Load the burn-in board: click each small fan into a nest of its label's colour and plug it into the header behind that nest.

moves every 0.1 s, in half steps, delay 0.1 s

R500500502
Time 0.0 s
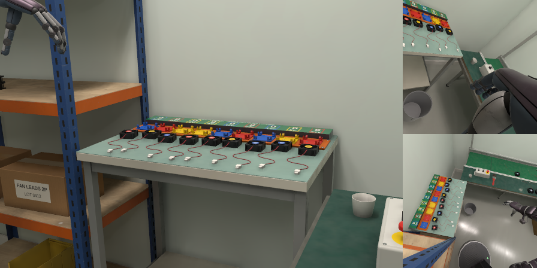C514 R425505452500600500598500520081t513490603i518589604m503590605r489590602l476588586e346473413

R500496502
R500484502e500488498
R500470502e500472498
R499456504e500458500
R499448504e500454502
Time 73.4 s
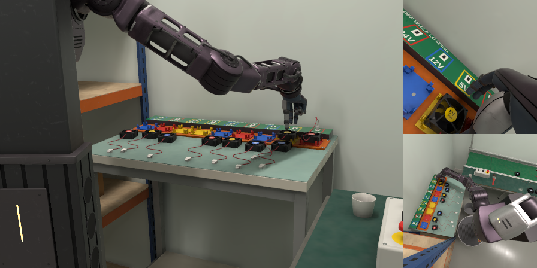C514 R568573575501600500542500591063t513501604i520577605m505577605r492534553l482533549e513524506

Rr500500502
Rl500500501
hold
Rl500499501
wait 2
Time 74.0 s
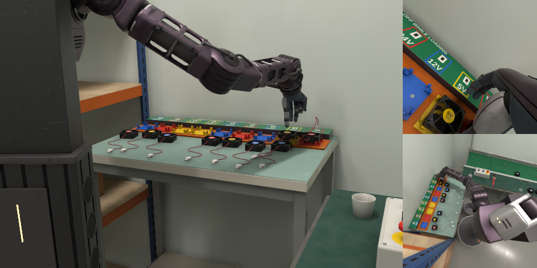C514 R569572575501600500542500591062t513502605i520577605m505577605r492534555l482533550e513524506

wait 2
Ri500501500m500499500
Rt500497500i499504500m499490499
Rt500493500i496508500m499473486
Rt500489499i494510499m500464468
Rt500491498i495508498m501472464
Rt500495499
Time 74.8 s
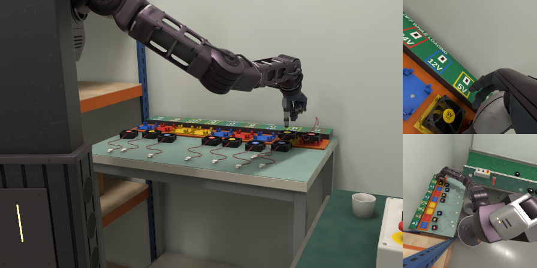C514 R569572575501600500542500591060t513493604i515587605m504543582r492534555l482533550e513524506

hold
Rt500499500m500499495
Rm500500496
hold
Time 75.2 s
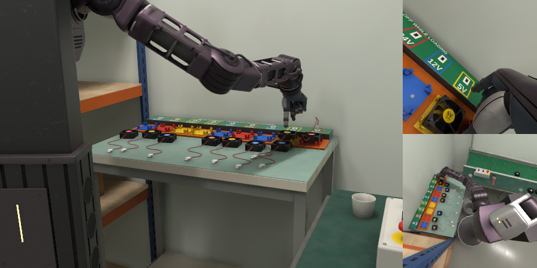C514 R569572575501600500542500591059t513490603i513587605m505536564r492534555l482533550e513524506

R496498497500498500500t500507501i499494499
R489494484502492500500t500510498i499487492
R479490471502484502500t500512494i500487490
R469490459502474502500t500512488i500490488
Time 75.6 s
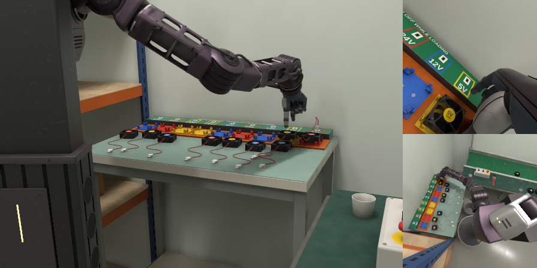C514 R567572573500600501539499592045t513498603i512575601m505536562r492534555l482533550e513524503

R466490456502468502500t500512489i501490493
R466494458503464505500t501512492i501490496
R467496463503462505500t501510497i501491499
R468498467501462504500
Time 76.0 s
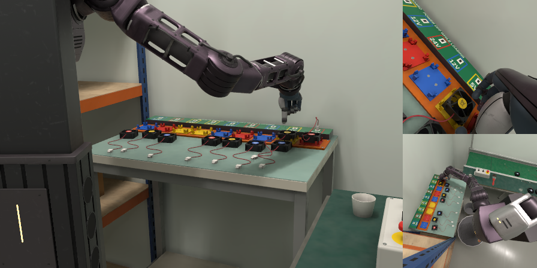C514 R561570565497600502518498598024t513513591i514563591m505536562r492534555l482532550e511524495

R468498469501462504500i500496500
R468500469501462506500t500501500i500498500e507486485
R469500469501462506500e511478484
R469502469499462506500t500503499e513472484
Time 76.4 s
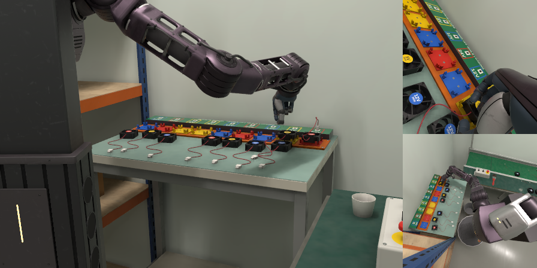C514 R555570558494600502492497600016t514518591i514558591m505536562r492534555l482532550e512522491

R467502471499462504500t500502499i500497499l500500499e513474488
R467506471499464504500t500500499i500499500e512476490
R468510469499462506500t500502499i500497499e511476494
R468516467499464506500t501501500i500501500e513480498
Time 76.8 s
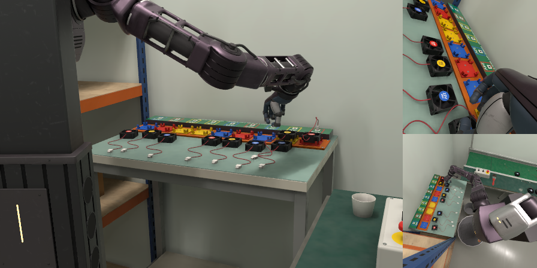C514 R549571552491600500466497594014t514520590i514556591m505536562r492534555l482533550e514517489

R468522467499462506500l501500500e512480502
R468532467499464506500t500500501e511482506
R471540470497470504500e510486510
R478544475498482502500e506494509
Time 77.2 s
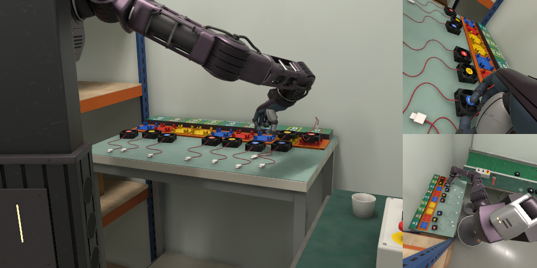C514 R543577545487599496443496582013t514521590i514557591m505536562r492534555l482533550e516514489

R487538483e504500509
R493522493500498500500e503502507
hold
hold
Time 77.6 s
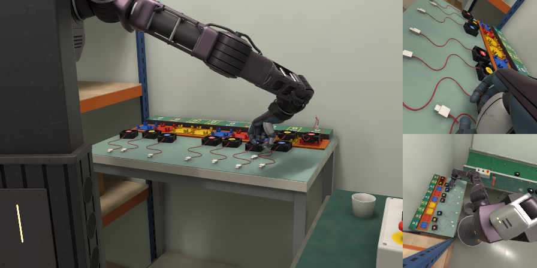C514 R541583542487599495439496579013t514521591i514557591m505536562r492534555l482533550e517513490

hold
R493504494
R488510489e498498491
R483520484e498494489
R483524484
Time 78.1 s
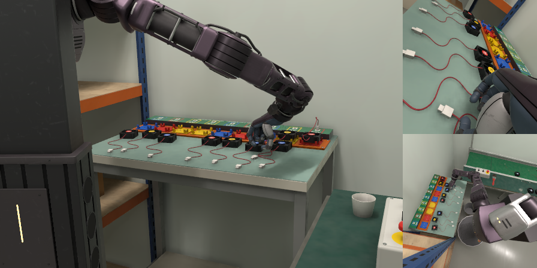C514 R540584540487599495439496579013t514521591i514557591m505536562r492534555l482533550e516513488

R486526487
R491524492
R495518497
R496510501
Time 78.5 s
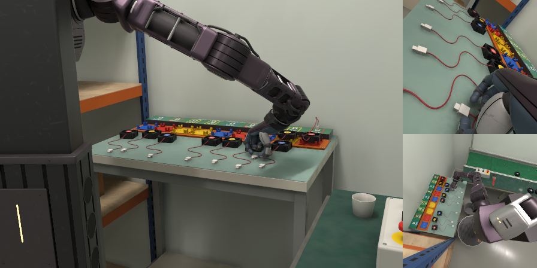C514 R538590538487599495439496579013t514521591i514557591m505536562r492534555l482533550e515515488

R498506500
hold
hold
R498502502
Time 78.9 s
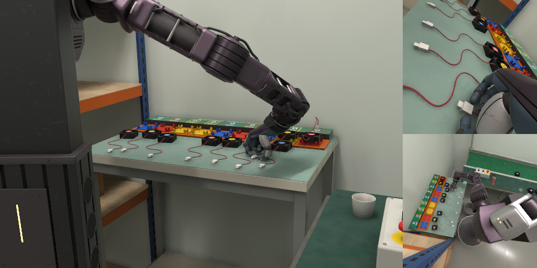C514 R538590538487599495439496579012t514522590i514557591m505536562r492534555l482533550e515516488

hold
Rt500504501i500496501
hold
Ri500495500
R497502504i501495500
Rt501504500i501495500
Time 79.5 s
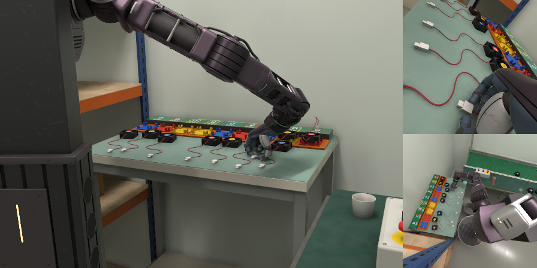C514 R538590537487599495439496579008t514523590i515552592m505536562r492534555l482533550e515515488

Rt500499500i501495500
Ri501495500
Ri500495499
hold
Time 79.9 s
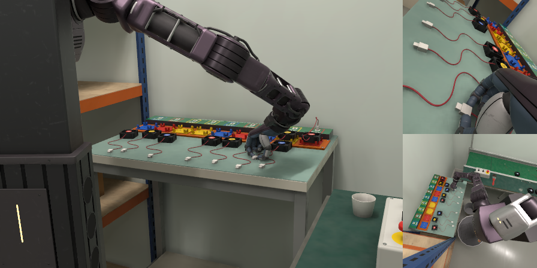C514 R538590538487599495439496579006t515523590i516546592m505536562r492534555l482533550e515516488

Rt500503500i500498499
Rt500506499i501497498m500500498r500500498l500501499
Rt500507498i501495496m500500497l500500498
Ri501494496r500500497
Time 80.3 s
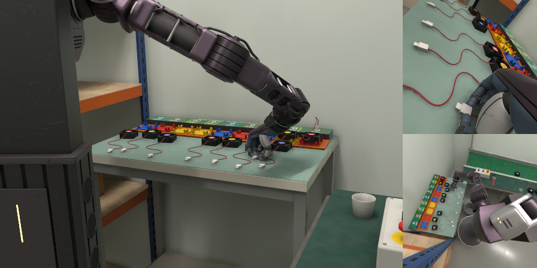C514 R538590538487599495439496579004t515525590i516546592m505536561r492534554l482533549e515516488

Rt500506498i501492496m500500497l501500498
Rr500500498l501500498
Rm500500497r500500498
Rr500500498l500500498
hold
Rm500500497r500500498l500500498
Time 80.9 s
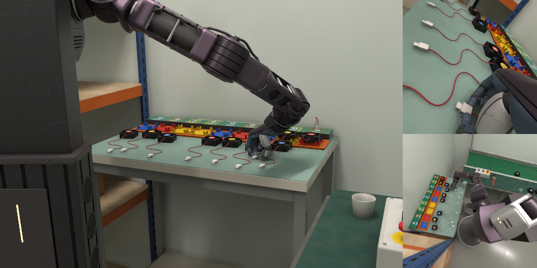C514 R538590538487599495439496579003t515526590i515546592m505536556r492534550l482533545e515516488

hold
R498496502
R497486504m500501499r500501498l500501499
R501468506500506500500
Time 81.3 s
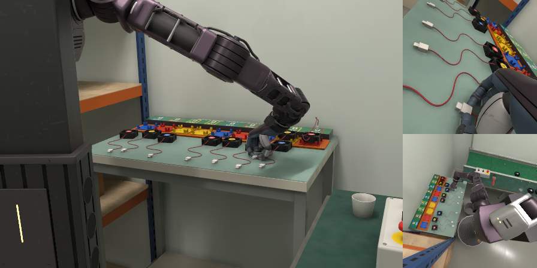C514 R538589538487599495439496579003t515526590i515546592m506537554r492534549l482533544e515515488

R506448511500516500500t500504498i501494497m500501499
R514440519502526500500t500502499i501496498m500501500r499501500l500501500
R525444529502532500500m500500502r500501501l500501501
R531458537502536498500
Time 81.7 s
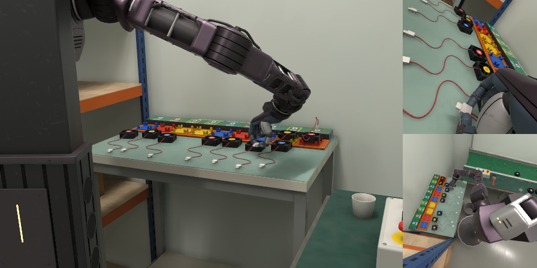C514 R541579542486599498452495587004t515526590i516547592m505538553r491535548l482534543e516510483

R532470541503538495500r500500501l500500501e506486499
R531480541506538491500m500500501e503490496
R529488537506536489500r500500501l500499501e501494496
R529492537505536487500
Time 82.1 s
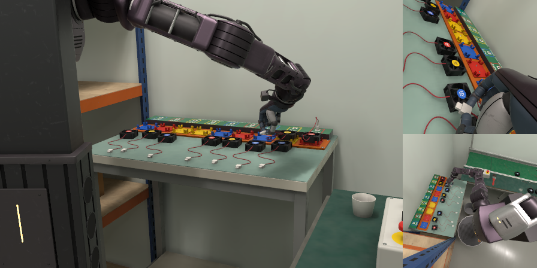C514 R548575550491600504476494597004t515526590i516547592m505537555r492535549l482534544e517507483

R529494537505536485500t500503498i501495497
R527494538503536484500t500502499i501495498
R525496538504536482500t500503498i501495497e505492505
R525498538502536482500t500502499e508490512
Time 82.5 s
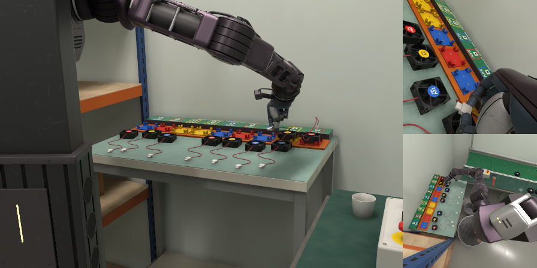C514 R554574557503600507500493600004t515526590i516547593m505537555r492535550l482534545e518505483

R527498538502536482500e513486519
R525498540500534482500t500503498i500494497e517480528
R524500542500532482500t500502499i500495498e510498531
R524500544498532479500e498530530
